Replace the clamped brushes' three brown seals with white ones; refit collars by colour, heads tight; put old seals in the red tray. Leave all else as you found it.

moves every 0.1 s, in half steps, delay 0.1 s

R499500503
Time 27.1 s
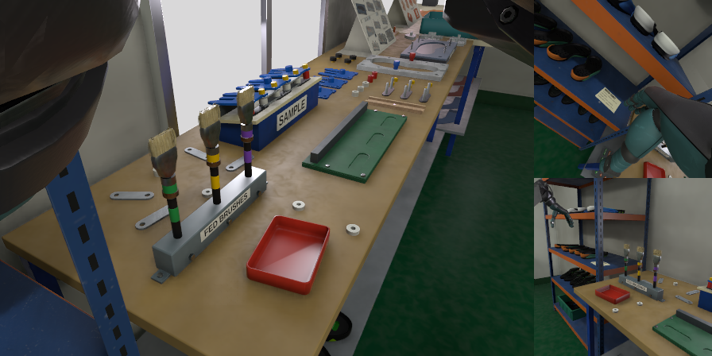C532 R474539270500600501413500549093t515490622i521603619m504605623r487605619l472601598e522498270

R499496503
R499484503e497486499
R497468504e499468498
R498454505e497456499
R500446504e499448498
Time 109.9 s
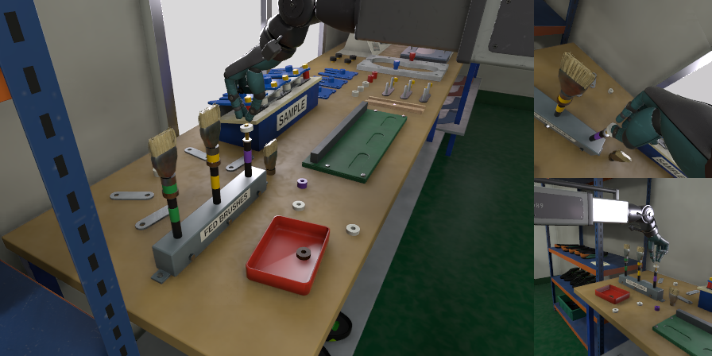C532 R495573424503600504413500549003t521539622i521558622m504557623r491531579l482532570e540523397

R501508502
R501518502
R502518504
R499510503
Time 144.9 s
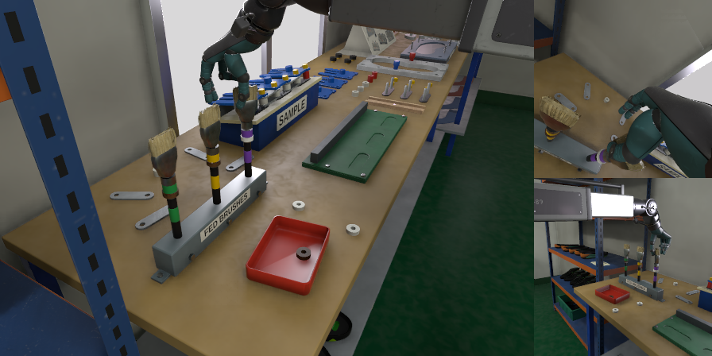C532 R484566426500600500416500555053t515513622i524581623m507581623r491532579l482532570e530517400

R494500547501494502500t500502500
R516500541501494502500
R535500531500494500500t499502499
R545500512500494500500t498501499
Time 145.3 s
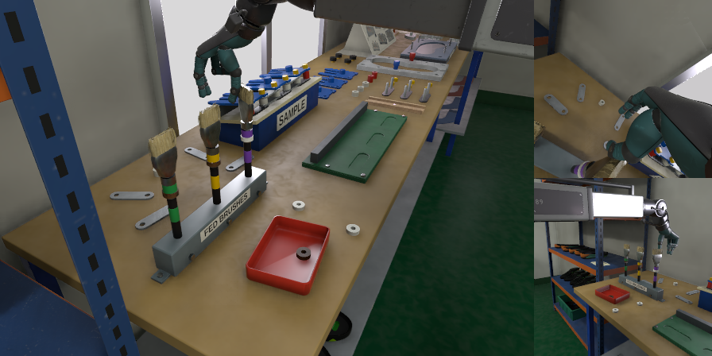C532 R482566434500600500414500551051t517515622i524581623m507581623r491532578l482532570e528517408

R551500493500494500500
R545502473t498497500
R533502461500496500500
R513500457500494500500t499497500
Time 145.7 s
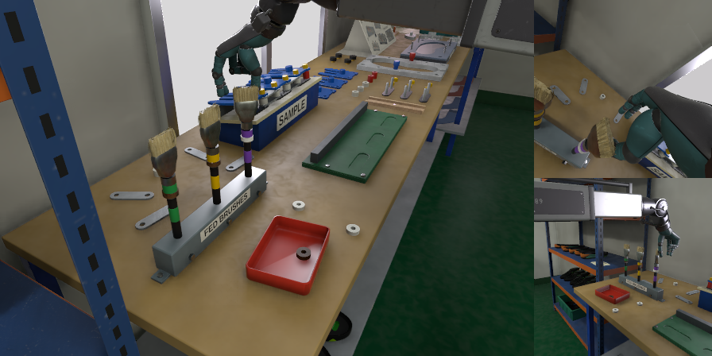C532 R491567433500600500412500548049t514517621i524581623m507581623r491532578l482532570e537517408

R491500455500494500500t501497501
R471500464499494498500t502497501
R456502478499494498500
R449502498498494501500
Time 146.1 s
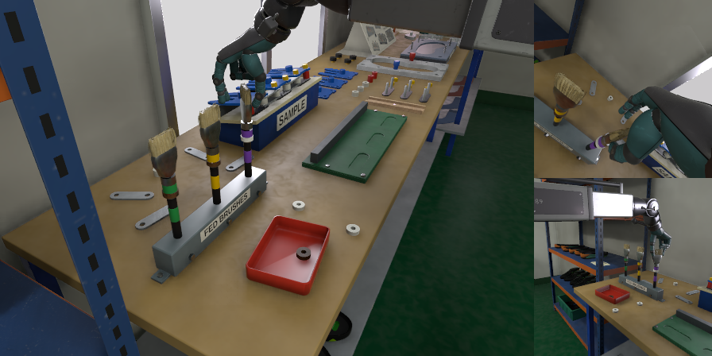C532 R491567425500600500410500545053t513513622i524581623m507581623r491532578l482532570e537517401

R450502516498494501500t502501500
R460500531500494500500t502502500
R474500544t501502499
R495500546501496502500t500503499
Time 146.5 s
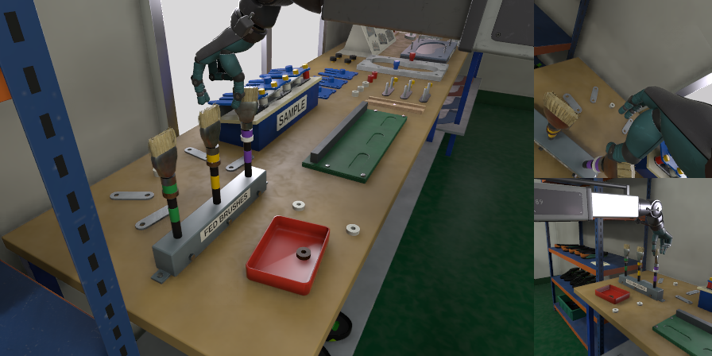C532 R481567426501600500409501540054t516512622i524581623m507581623r491532578l482532570e528517404

R518500541501494502500
R536500528500494500500t497501500
R548500513500494500500
R551500493498494501500t497499500
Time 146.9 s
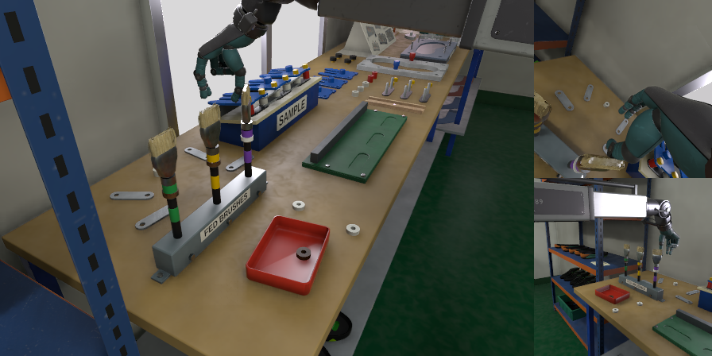C532 R483567434500600500407500537050t517516622i524581623m507581623r491532578l482532570e530517412

R546500475500494500500t498498500
R532500462500494500500
R512502455500494500500t500497500
R489502456500494500500
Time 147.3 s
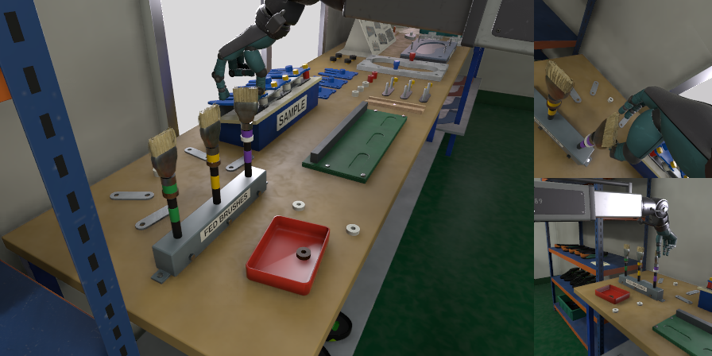C532 R492567430500600500406500533050t513516621i524581623m507581623r491532578l482532570e539517408

R471502464499494498500t502498500
R456500478
R448500497500496500500t503500500
R455500506498496501500t503501500
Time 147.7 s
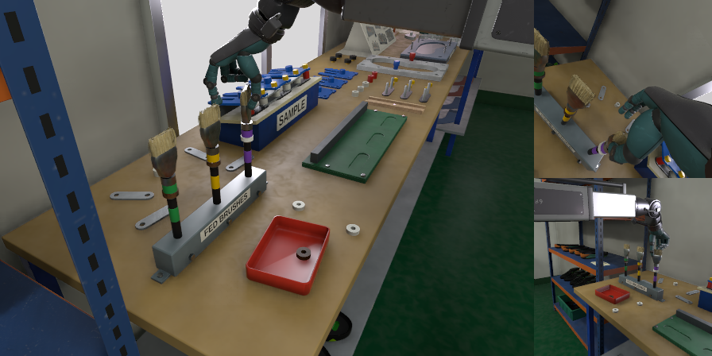C532 R488567422501600500405500530053t513512622i524581623m507581623r491532578l482532570e535517403

R476502506t502502500
hold
R501500502501500502500t500502500
Rt499502500
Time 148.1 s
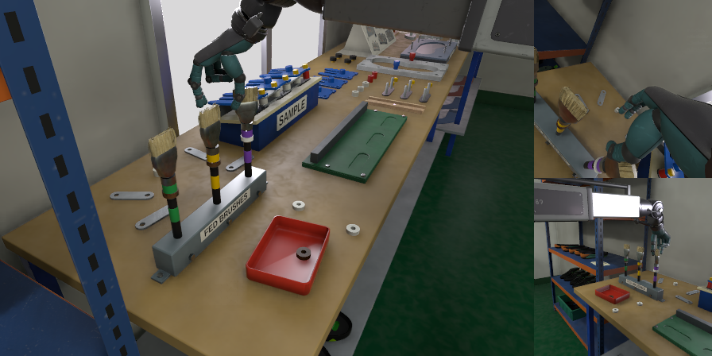C532 R482567423500600499404500528052t517514622i524581623m507581623r491532578l482532570e530517405

hold
R492500511500498500500t498502499
R481500528500496500500
R484502541500494500500t497502499
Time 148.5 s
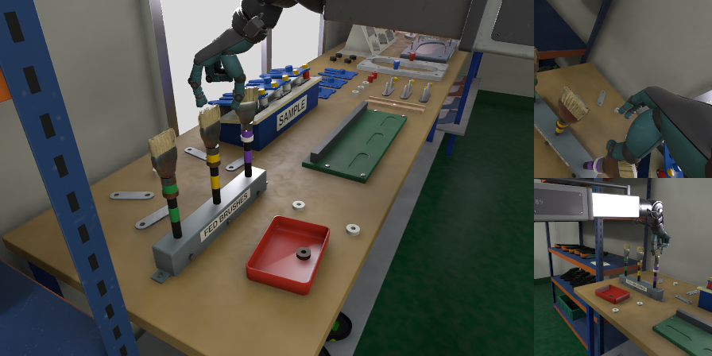C532 R481567424500600500404500527051t517515621i524581623m507581623r491532578l482532570e528517407

R497502545500494500500
R519500540500494500500
R537500530500494500500
R547500511500494500500t498499500
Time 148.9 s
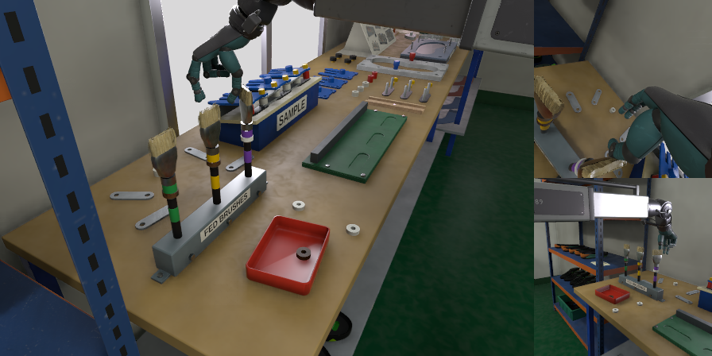C532 R482567432500600500403500523048t515518621i524581623m507581623r491532578l482532570e531518414

R551500493500494500500
R546500475500494500500t499498500
R532500462500496500500t500497501
R510500456500496500500
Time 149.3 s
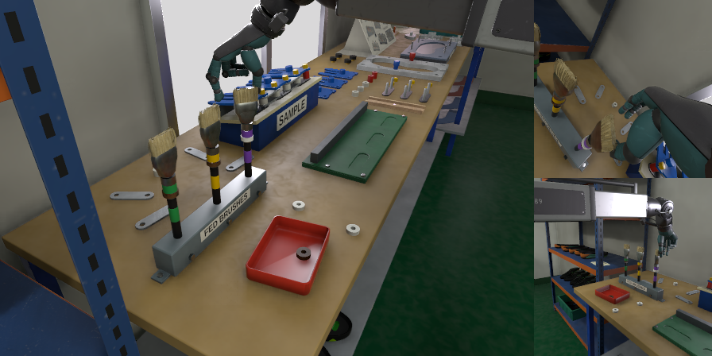C532 R491567430500600500402500519048t513518620i524581623m507581623r491532578l482532570e539518411

R489500456500494500500t502497501
R469502464499494498500t503498500
R454502478499494498500t504499500
R446502498498494501500
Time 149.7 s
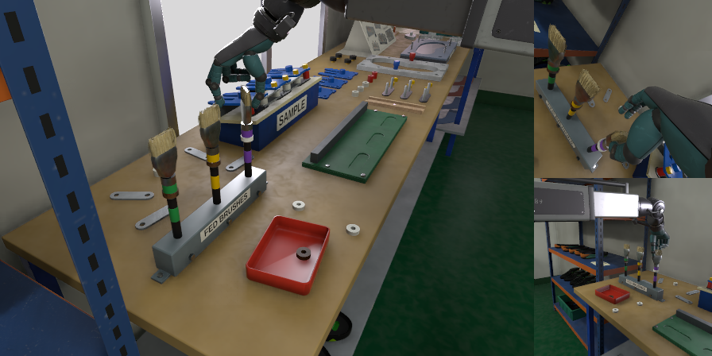C532 R489567422500600500401500515052t514514622i524581623m507581623r491532578l482532570e535518406

R450500516498494501500t502501500
R463500532500496500500t501502499
R479500541500496500500
R501502543501494502500t499502499
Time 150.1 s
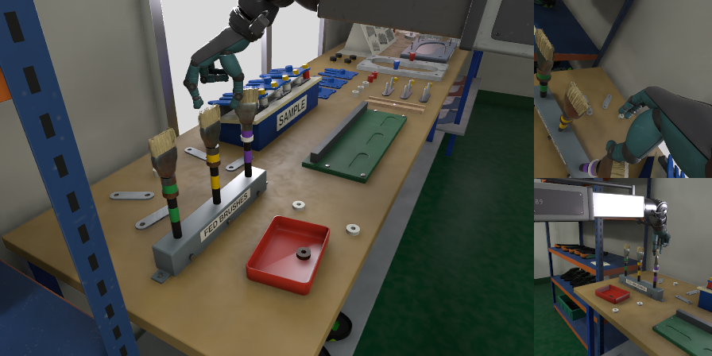C532 R480567424501600500401501512052t517514621i524581623m507581623r491532578l482532570e528517410

R520502541501494502500
R522500531t497501500
R505500522500498500500t497500500
R496500518t497500500
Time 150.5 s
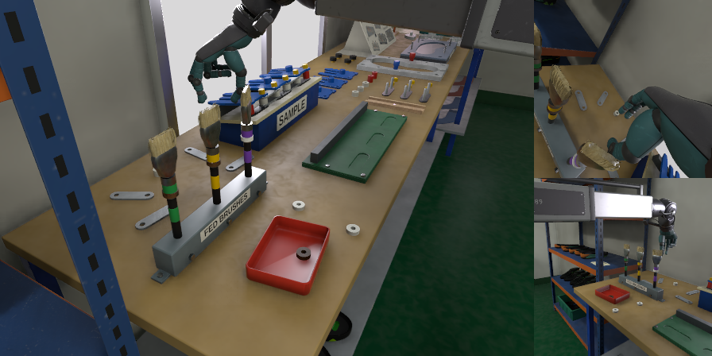C532 R482567432500600500400500509049t517517620i524581623m507581623r491532578l482532570e529518417

R506500524t499498501
R528500521t500497501
R548500508
R553500489
